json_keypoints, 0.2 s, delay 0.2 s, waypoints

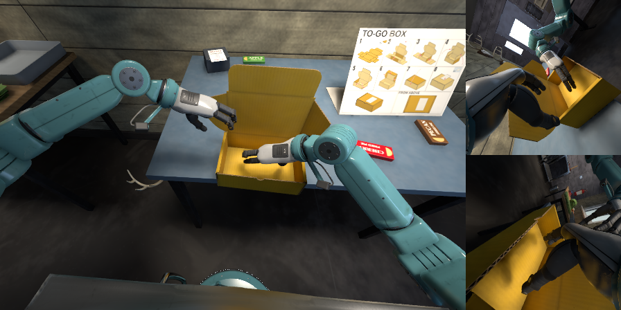R 478 -72 856, 45 6 -89, -3 100 5, 96, tips 15 -13 123, 22 106 124, 4 107 125. L 511 75 959, 26 -31 -92, 7 95 -30, 66, tips 15 -6 124, 21 -88 125, 4 -88 125. Base. Head 4 54. Camera 152 5 1324, 59 4 -81, 7 -100 0
{"right": {"points": [424.2, -79.1, 962.9, 480.1, -130.2, 853.2, 476.5, -14.4, 858.7], "thumb": [15.0, -12.7, 122.8], "index": [21.7, 106.1, 124.1], "middle": [3.9, 106.9, 125.2]}, "left": {"points": [480.0, 111.5, 1069.1, 514.2, 115.7, 946.3, 507.8, 33.6, 972.1], "thumb": [15.0, -6.3, 124.4], "index": [21.0, -87.5, 125.2], "middle": [4.0, -87.6, 125.0]}, "base": [0.0, 0.0, 0.000], "head": [0.070, 0.942]}

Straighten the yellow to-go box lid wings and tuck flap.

{"right": {"points": [432.1, -50.4, 914.9, 487.6, -103.7, 806.0, 485.3, 12.2, 810.0], "thumb": [15.1, -12.8, 123.2], "index": [21.6, 106.2, 124.4], "middle": [3.9, 107.2, 125.0]}, "left": {"points": [511.6, 136.1, 1092.2, 519.9, 112.6, 967.1, 522.0, 38.1, 1011.3], "thumb": [15.2, -5.6, 124.4], "index": [21.0, -87.6, 125.2], "middle": [4.1, -87.7, 125.0]}, "base": [0.5, 0.2, 0.000], "head": [0.072, 0.942]}
